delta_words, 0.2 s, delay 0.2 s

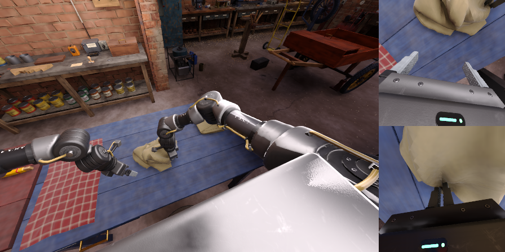R -110 748 351, 0 100 0, -44 -1 90, 8. L -314 614 225, 9 98 18, 90 0 -43, 110. Base. Camera 1547, 0 78 63, 100 0 0

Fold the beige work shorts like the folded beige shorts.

R right 3 up 18 away 2 tipaway 0 open 1 L away 1 B500500500
